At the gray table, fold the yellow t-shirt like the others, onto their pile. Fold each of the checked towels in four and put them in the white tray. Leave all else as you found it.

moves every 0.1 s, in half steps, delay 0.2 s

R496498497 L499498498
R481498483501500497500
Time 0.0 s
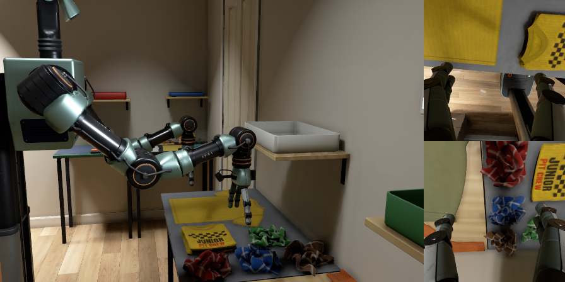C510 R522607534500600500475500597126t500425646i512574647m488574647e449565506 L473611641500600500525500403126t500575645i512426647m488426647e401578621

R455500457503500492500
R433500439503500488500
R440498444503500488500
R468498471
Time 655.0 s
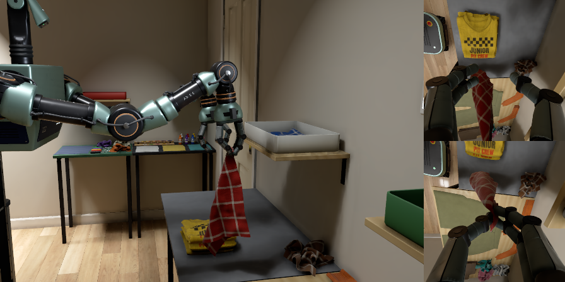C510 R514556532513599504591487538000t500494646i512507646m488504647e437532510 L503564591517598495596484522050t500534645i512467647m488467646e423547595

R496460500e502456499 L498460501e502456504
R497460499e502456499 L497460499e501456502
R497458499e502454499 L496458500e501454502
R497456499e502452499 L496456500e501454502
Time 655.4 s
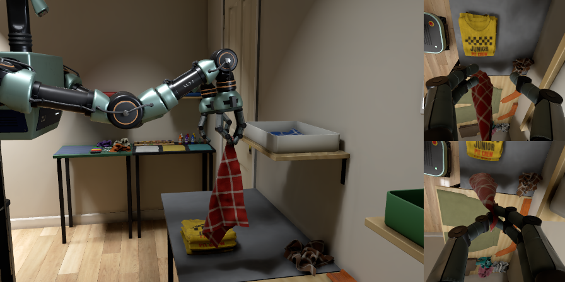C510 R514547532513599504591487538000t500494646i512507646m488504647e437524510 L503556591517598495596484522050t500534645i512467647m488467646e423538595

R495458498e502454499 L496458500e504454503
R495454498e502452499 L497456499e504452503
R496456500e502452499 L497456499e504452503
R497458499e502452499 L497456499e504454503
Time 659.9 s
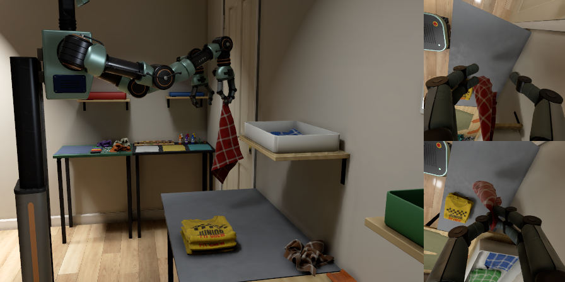C510 R516528666511599507577487562000t500494646i512506646m488504647e445502620 L489536720518598499587485547050t500534645i512467647m488467646e408516698

hold
hold
hold
hold
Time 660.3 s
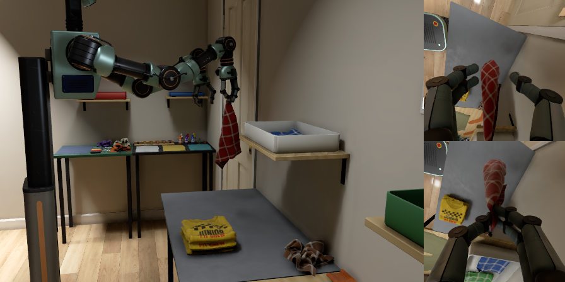C510 R518527671511599507576487563000t500494646i512506646m488504647e450503628 L490536725518598500586484549050t500534645i512467647m488467646e412517704

hold
hold
hold
hold
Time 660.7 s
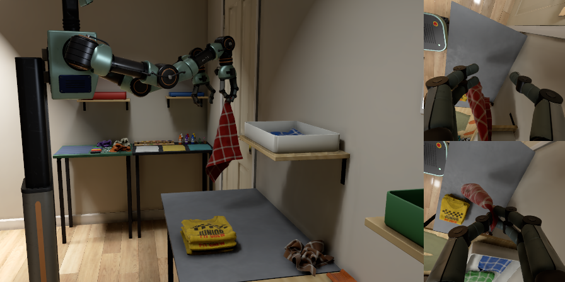C510 R518527670511599508576487563000t500494646i512506646m488504647e450502627 L490535724518598500586484549050t500534645i512467647m488467646e412516704

hold
hold
hold
hold
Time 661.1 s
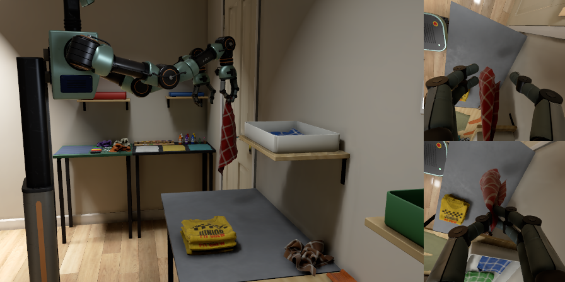C510 R518527671511599508576487563000t500494646i512506646m488504647e450502627 L490535724518598500586484549050t500534645i512467647m488467646e412516704

hold
hold
hold
hold
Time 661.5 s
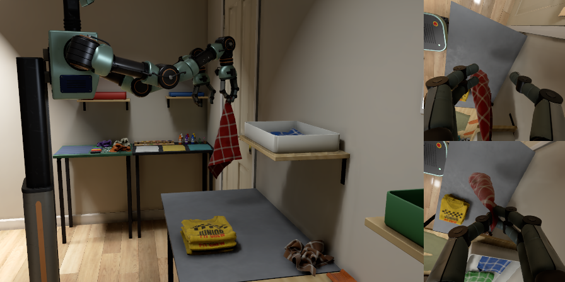C510 R518527671511599508576487563000t500494646i512506646m488504647e450502627 L490536724518598500586484549050t500534645i512467647m488467646e412516704

hold
hold
hold
hold
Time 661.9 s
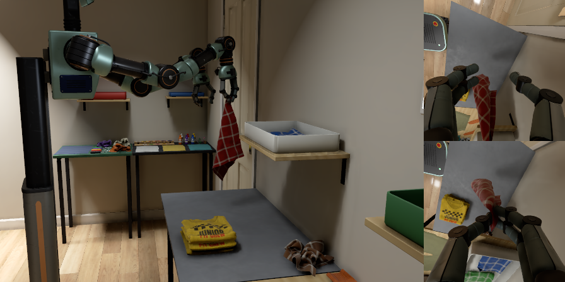C510 R518527671511599508576487563000t500494646i512506646m488504647e450502627 L490535724518598500586484549050t500534645i512467647m488467646e412516704

hold
hold
hold
hold
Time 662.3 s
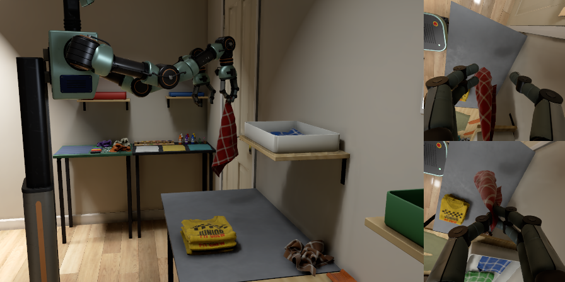C510 R518527671511599508576487563000t500494646i512506646m488504647e450502627 L490536724518598500586484549050t500534645i512467647m488467646e412516704

hold
hold
hold
hold
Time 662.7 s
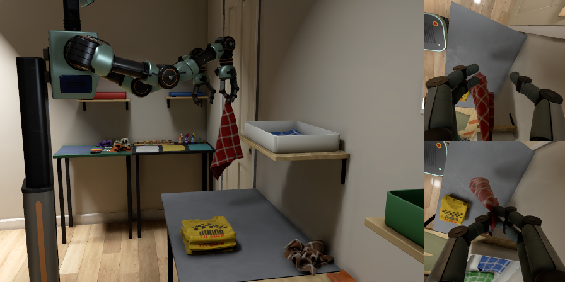C510 R518527671511599508576487563000t500494646i512506646m488504647e450502627 L490535724518598500586484549050t500534645i512467647m488467646e412516704

hold
hold
hold
hold
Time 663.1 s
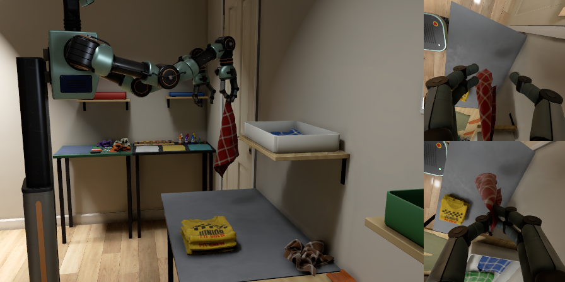C510 R518527671511599508576487563000t500494646i512506646m488504647e450502627 L490535724518598500586484549050t500534645i512467647m488467646e412516704

hold
hold
hold
hold
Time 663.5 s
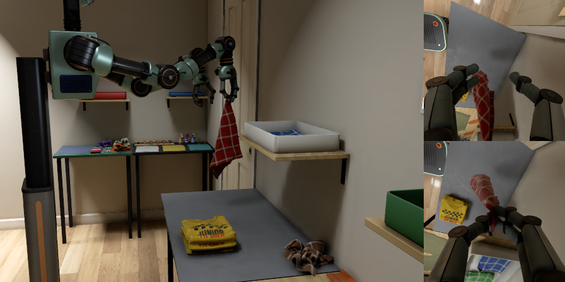C510 R518527671511599508576487563000t500494646i512506646m488504647e450502627 L490535724518598500586484549050t500534645i512467647m488467646e412516704

hold
hold
hold
hold
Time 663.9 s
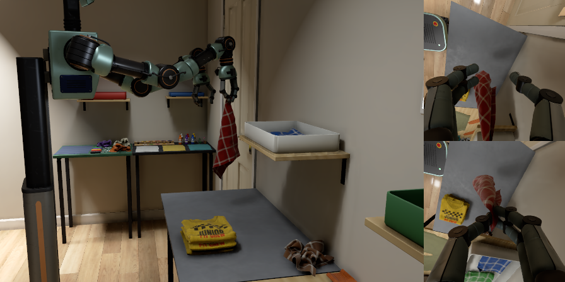C510 R518527671511599508576487563000t500494646i512506646m488504647e450502627 L490535724518598500586484549050t500534645i512467647m488467646e412516704

hold
hold
hold
hold
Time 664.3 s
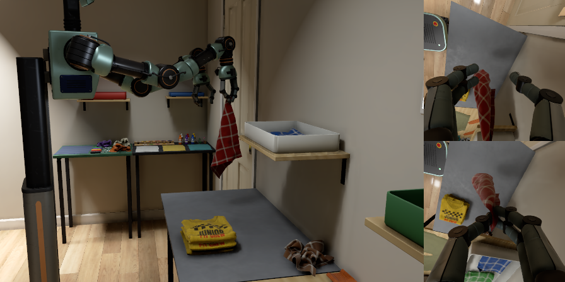C510 R518527671511599508576487563000t500494646i512506646m488504647e450502627 L490535724518598500586484549050t500534645i512467647m488467646e412516704

hold
hold
hold
hold
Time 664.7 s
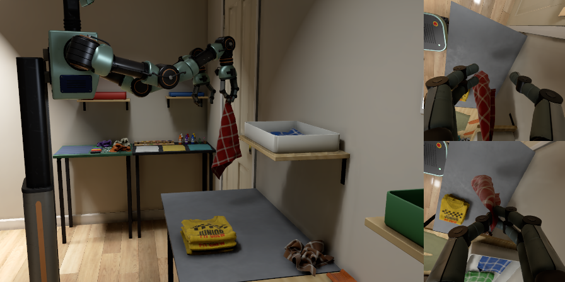C510 R518527671511599508576487563000t500494646i512506646m488504647e450502627 L490535724518598500586484549050t500534645i512467647m488467646e412516704

hold
hold
hold
hold
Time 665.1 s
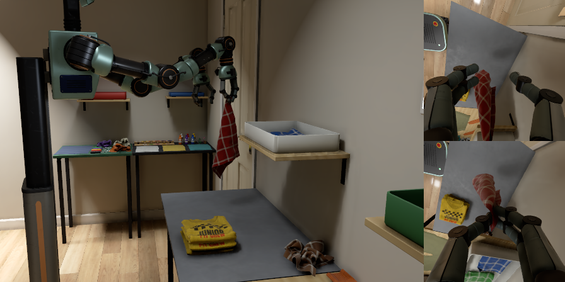C510 R518527671511599508576487563000t500494646i512506646m488504647e450502627 L490535724518598500586484549050t500534645i512467647m488467646e412516704

hold
hold
hold
hold
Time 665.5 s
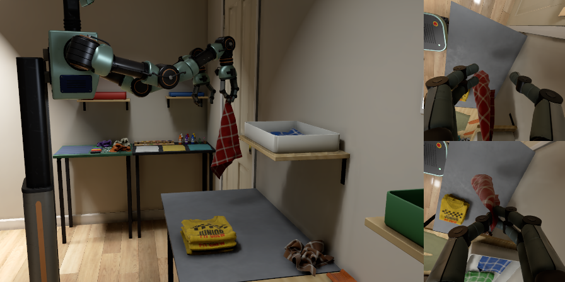C510 R518527671511599508576487563000t500494646i512506646m488504647e450502627 L490535724518598500586484549050t500534645i512467647m488467646e412516704

hold
hold
hold
hold
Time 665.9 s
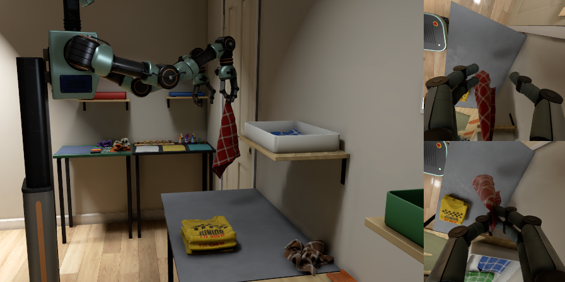C510 R518527671511599508576487563000t500494646i512506646m488504647e450502627 L490535724518598500586484549050t500534645i512467647m488467646e412516704

hold
hold
hold
hold
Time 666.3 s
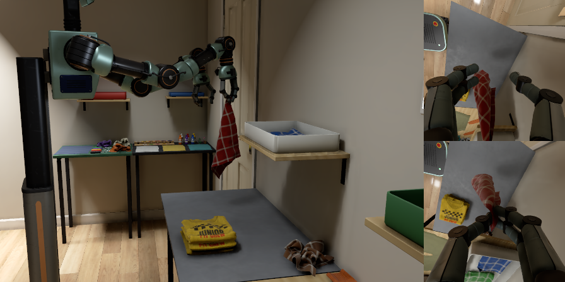C510 R518527671511599508576487563000t500494646i512506646m488504647e450502627 L490535724518598500586484549050t500534645i512467647m488467646e412516704

hold
hold
hold
hold
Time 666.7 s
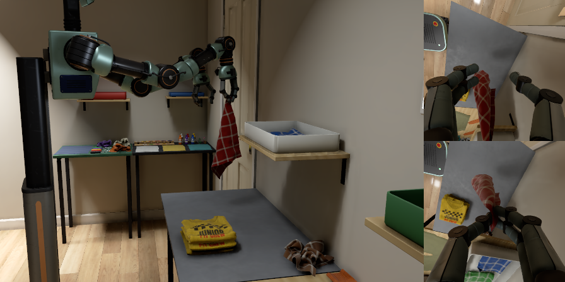C510 R518527671511599508576487563000t500494646i512506646m488504647e450502627 L490535724518598500586484549050t500534645i512467647m488467646e412516704

hold
hold
R496498500499488498500 L496508500496498497500t500498500i500502500m500502500
R495498503498476496500 L495520498491496495500t500495500i500505500m500504500
R493498503496470497500 L495528498488496494500m500504500
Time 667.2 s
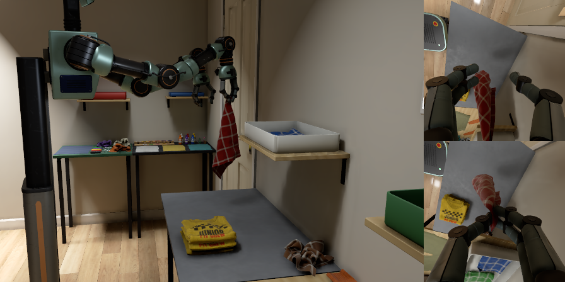C510 R518527671511599508576487563000t500494646i512506646m488504647e450502627 L490535724518598500586484549050t500534645i512467647m488467646e412516704

R493496503496470497500 L496526500490496494500t500498500i500502500m500502500
R493496503496470497500 L495524498490494494500t500491498i500507499m500507499
R493498503498472496500 L496526495489494496500t500498500i500502500m500501500
R493498503498472496500 L497526495489496496500t500493499i500506499m500505500
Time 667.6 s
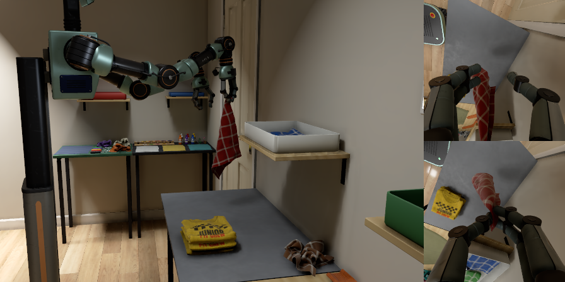C510 R518527672511599508563487577000t500494646i512506646m488504647e450502628 L490540724522597494584484552042t500530645i512471647m488470646e409520706

R495498503496472497500 L497526495490496494500t500504501i500498501m500499501
R495498503496470497500 L496526495490496494500
R494496505496472497500 L496526495488496494500
R494496505498472496500 L497526495488496494500i500498500
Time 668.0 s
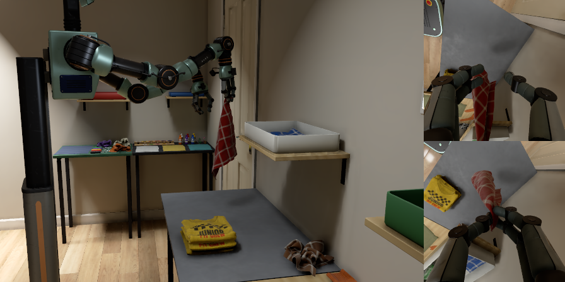C510 R517527673512599508545487588000t500494646i512506646m488504647e449502628 L490546723525596488581486556033t500525645i512475646m488474646e406525707

R493496503498470496500 L497528495490494494500
R495498503496470497500 L497528493490494494500
R495498503496472497500 L498528492488496494500
R495498503498472496500 L498530492488496494500
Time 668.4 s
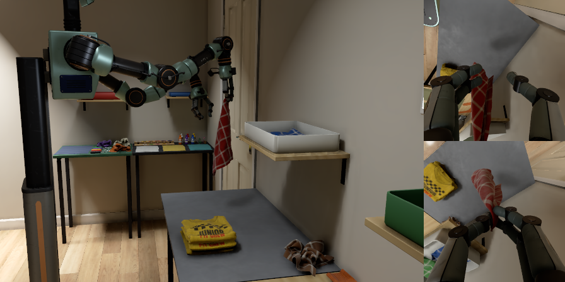C510 R517526674512599509525488596000t500494646i512506646m488504647e449503629 L490552722530594481579487560040t500529645i512472647m488473647e403529708

R493498503498472496500 L498530492488496494500
R493498503496470497500 L498528490488496493500
R493496503496470497500 L498528490488496494500
R493496503498470496500 L498528487490494494500
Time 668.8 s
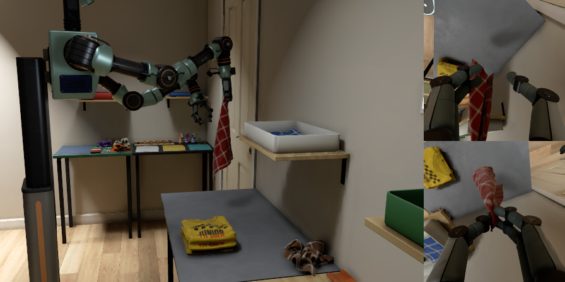C510 R516527675512599509504490599000t500495646i512506646m488504647e448503630 L490559721534591475576489564040t500529645i512472647m488473647e399533709

R495496503498472496500 L499526485490494494500
R495498503496472497500 L500528482490496494500
R495498503496472495500 L502528481488496494500
R493498503496470495500 L503528479488496494500
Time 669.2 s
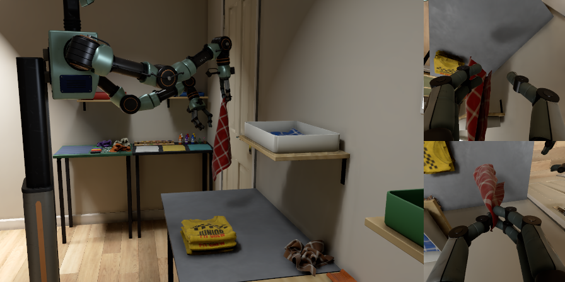C510 R515526676513599510483492598000t500495646i512506646m488504647e448503630 L490565718539587469573491567040t500529645i512472647m488473647e396537709

R493498503496470497500 L503526479488496494500
R493498503496470497500 L504526476490496494500
R495498503498472496500 L503528474490494494500
R495496503498472496500 L505526473490494494500
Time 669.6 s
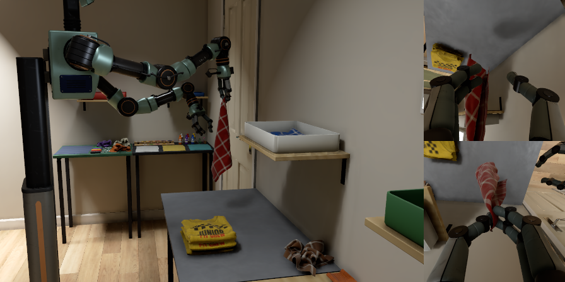C510 R515526678513599510463496593000t500495645i512506646m488504647e447502631 L491571714543582463571494570040t500529645i512472647m488473647e393540708

R495496503496472497500 L505526473488496494500
R495498503496470497500 L505526473488496494500
R495498503496470497500 L504526471488496494500
R495498503496470495500 L506526471490494494500
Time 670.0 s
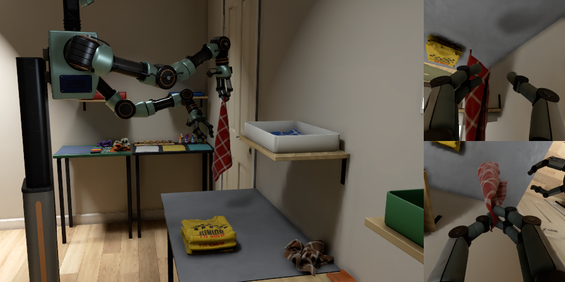C510 R514526679513599510444499583000t500495645i512506646m488504647e447502631 L493577709548578459569496573040t500529645i512472647m488473647e391543705

R495496503496474495500 L506524471491496495500
R494498501499484498500 L502516481494498496500
R495496498500494500500
R496498497
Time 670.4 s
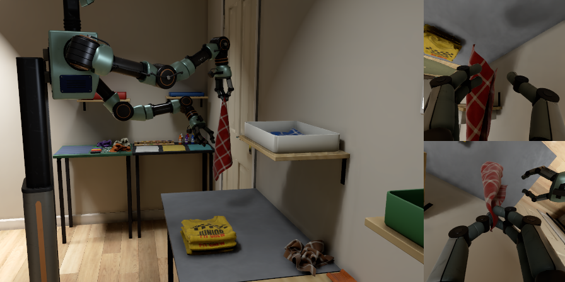C510 R514526680513599510428502570000t500495645i512506646m488504647e447502632 L495583703552573455566500575040t500529645i512472647m488473647e389545703

hold
hold
hold
hold
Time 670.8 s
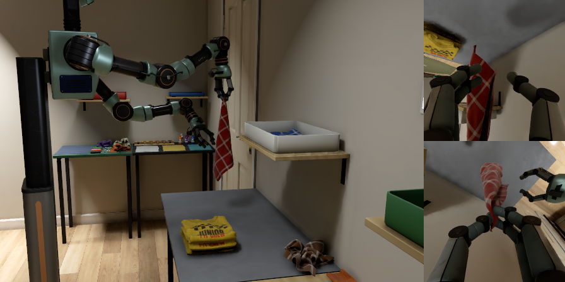C510 R514526680513599510427502568000t500495645i512506646m488504647e447502632 L495584703552572454566500575040t500529645i512472647m488473647e389545702

hold
hold
hold
hold
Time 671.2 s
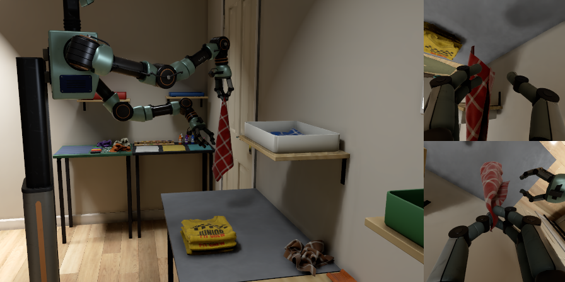C510 R514526680513599510427502568000t500495645i512506646m488504647e447502632 L495584703552572454566500575040t500529645i512472647m488473647e389545702

hold
hold
hold
hold
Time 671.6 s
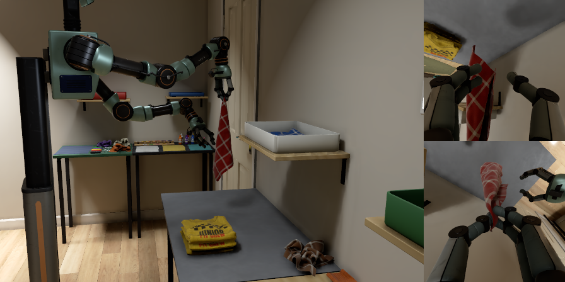C510 R514526680513599510427502568000t500495645i512506646m488504647e447502632 L495584703552572454566500575040t500529645i512472647m488473647e389545702

hold
hold
hold
hold
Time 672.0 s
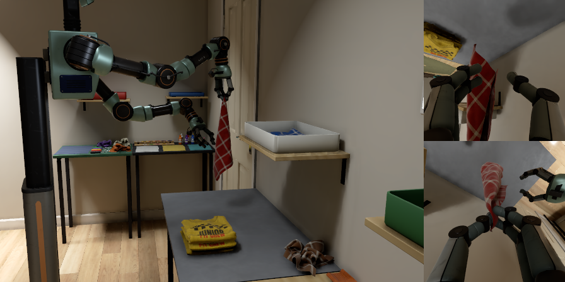C510 R514526680513599510427502568000t500495645i512506646m488504647e447502632 L495584703552572454566500575040t500529645i512472647m488473647e389545702

hold
hold
hold
hold
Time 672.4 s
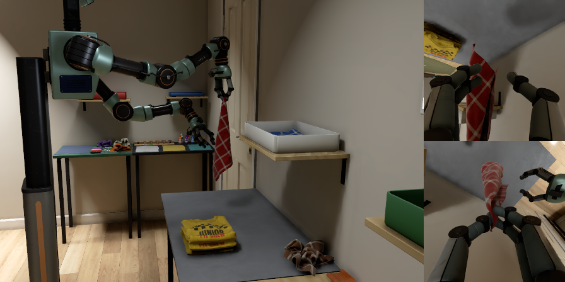C510 R514526680513599510427502568000t500495645i512506646m488504647e447502632 L495584703552572454566500575040t500529645i512472647m488473647e389545702

hold
hold
hold
hold
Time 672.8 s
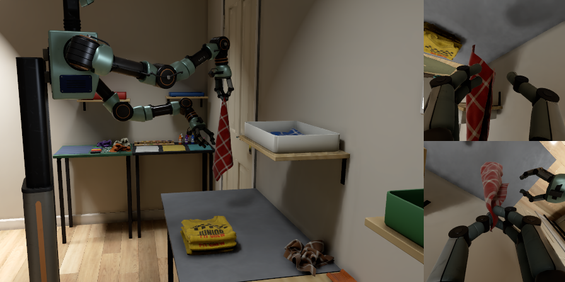C510 R514526680513599510427502568000t500495645i512506646m488504647e447502632 L495584703552572454566500575040t500529645i512472647m488473647e389545702

hold
hold
L507502486
L514506473
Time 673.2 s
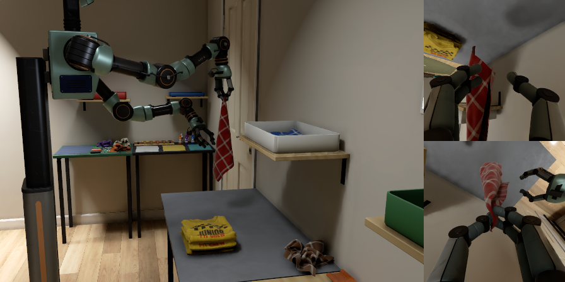C510 R514526680513599510427502568000t500495645i512506646m488504647e447502632 L495584703552572454566500575040t500529645i512472647m488473647e389545702

L520506468
L521508470501498502500
L522506472
L522504472
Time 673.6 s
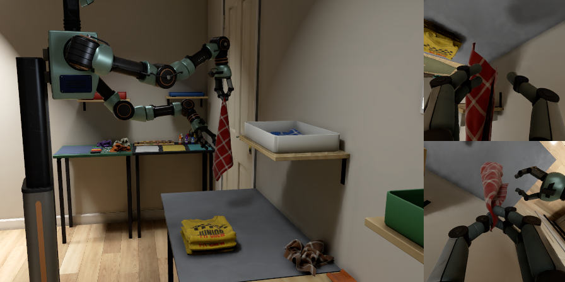C510 R514526680513599510427502568000t500495645i512506646m488504647e447502632 L498585698552572454566500575040t500529645i512472647m488473647e391544700

L525504473
L525502473501500497500
L526502475
L525502477
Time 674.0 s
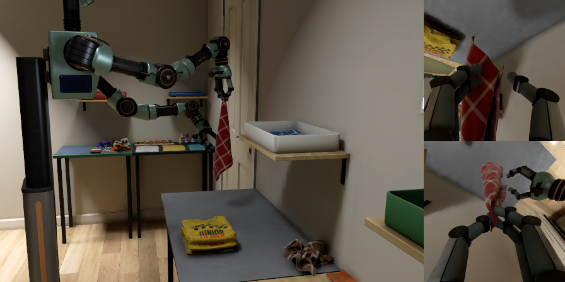C510 R514526680513599510427502568000t500495645i512506646m488504647e447502632 L504587692552572455565500576040t500529645i512472647m488473647e395540698

L516500486
hold
hold
hold
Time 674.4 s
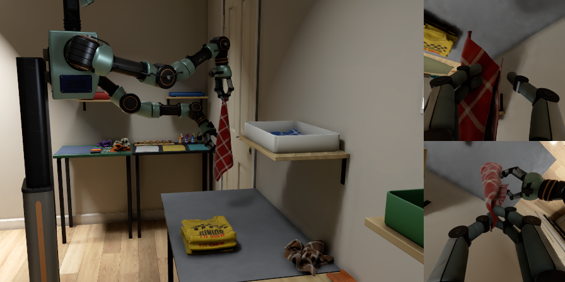C510 R514526680513599510427502568000t500495645i512506646m488504647e447502632 L508588689553572455565500576040t500529645i512472647m488473647e400536697

hold
hold
Lt500495500i500506500m500505500
hold
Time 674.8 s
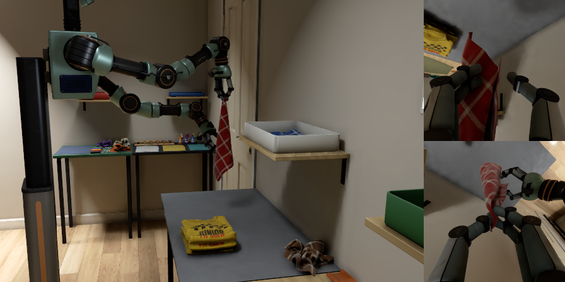C510 R514526680513599510427502568000t500495645i512506646m488504647e447502632 L508588689553572455565500576040t500529645i512472647m488473647e400536697

Lt500495500i500506500m500506500
Lt500495500i500506500m500506500
Lt500495500i500506500m500505500
Lt500495500i500506500m500506500
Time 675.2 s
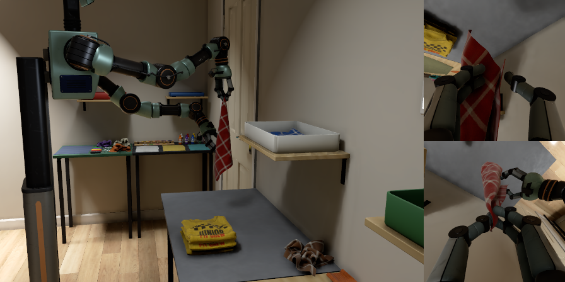C510 R514526680513599510427502568000t500495645i512506646m488504647e447502632 L508588689553572455565500576029t500524645i512478647m488478647e400536697

Lt500495500i500506500m500506500
Lt500495500i500506500m500506500
Lt500495500i500506500m500506500
Lt500495500i500506500m500506500
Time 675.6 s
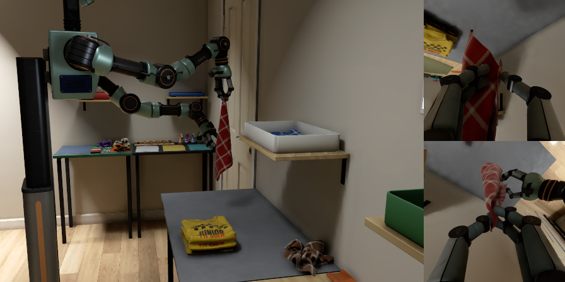C510 R514526680513599510427502568000t500495645i512506646m488504647e447502632 L508588689553572455565500576016t500518645i512485647m488485647e400536697

Lt500495500i500506500m500506500
Lt500495500i500506499m500506499
Lt500495500i500506499m500506499
Lt500495500i500506500m500506500
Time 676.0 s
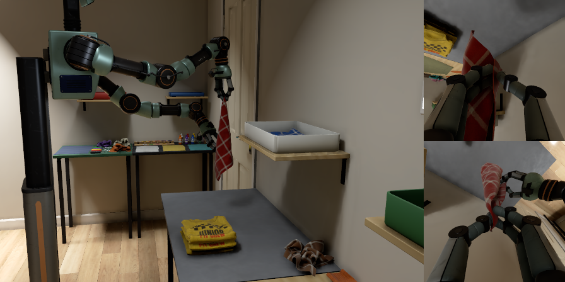C510 R514526680513599510427502568000t500495645i512506646m488504647e447502632 L508588689553572455565500576003t500512645i512492647m488492647e400536697

Lt500495500i500505500
Lt500494500m500505500
Lt500497499i500503499m500502499
Lt500487494i500511495m500511495
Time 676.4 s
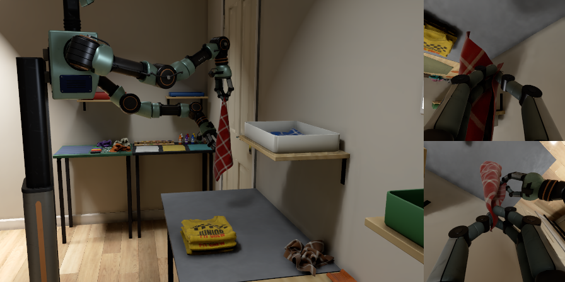C510 R514526680513599510427502568000t500495645i512506646m488504647e447502632 L508588689553572455565500576000t500509647i512496648m488496648e400536697

Lt500478487i500519490m500519490
Lt500473483i500523487m500523487
Li500522488m500521488
hold
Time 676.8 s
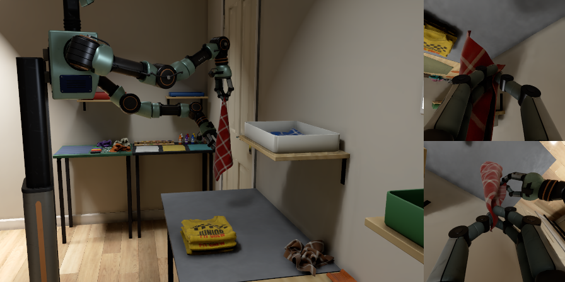C510 R514526680513599510427502568000t500495645i512506646m488504647e447502632 L508588689553572455565500576000t500506646i512498647m488498647e400536697

hold
hold
hold
hold
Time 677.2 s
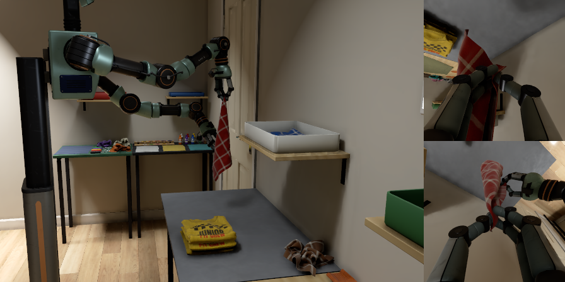C510 R514526680513599510427502568000t500495645i512506646m488504647e447502632 L508588689553572455565500576000t500506645i512498647m488499647e400536697

hold
hold
hold
hold
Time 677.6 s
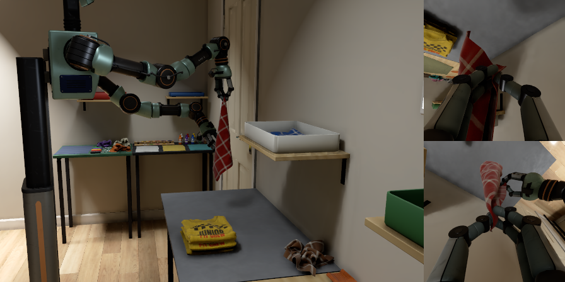C510 R514526680513599510427502568000t500495645i512506646m488504647e447502632 L508588689553572455565500576000t500506645i512498647m488499647e400536697

hold
hold
hold
hold
hold
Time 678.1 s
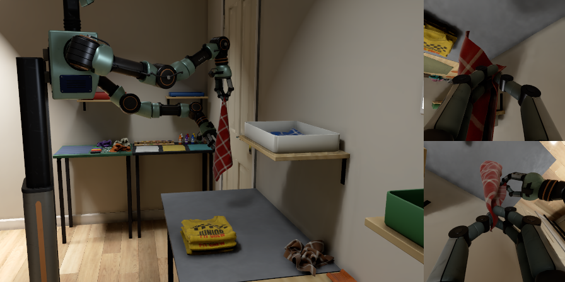C510 R514526680513599510427502568000t500495645i512506646m488504647e447502632 L508588689553572455565500576000t500506645i512498647m488499647e400536697

hold
hold
hold
hold
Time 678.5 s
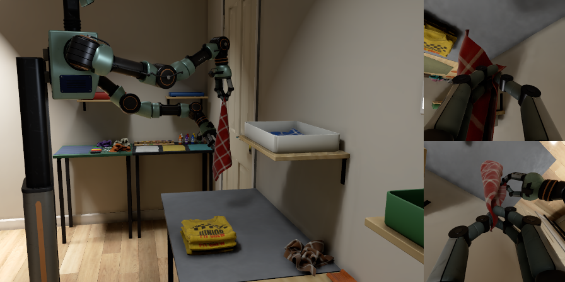C510 R514526680513599510427502568000t500495645i512506646m488504647e447502632 L508588689553572455565500576000t500506645i512498647m488499647e400536697

hold
R501502497499490498500 L494490520506502504500
R505504497496480497500 L492482544512504507500
R508506498496474495500 L492476557517506508500
R507506501497476495500 L490478553515506508500
